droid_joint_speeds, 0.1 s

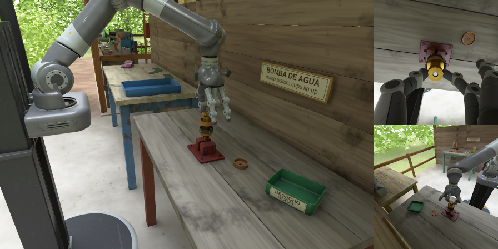R joints -18 39 -53 94 12 76 20, 597 -193 1018, 0 -1 -100, 8 -100 1, 30, tips 0 -29 176, 30 97 176, 0 25 178, -30 96 176. Torso joints 762. Camera 184 -966 1334, 36 85 -40, 92 -38 1

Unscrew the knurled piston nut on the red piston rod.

[0.42, -0.18, 0.60, -0.09, -0.39, -0.04, -1.73, 0.90, 0.000, 0.000, 0.000, 0.000, 0.000, 0.000, 0.000, 0.000, 0.000, 0.000, 0.000, 0.000, 0.000]
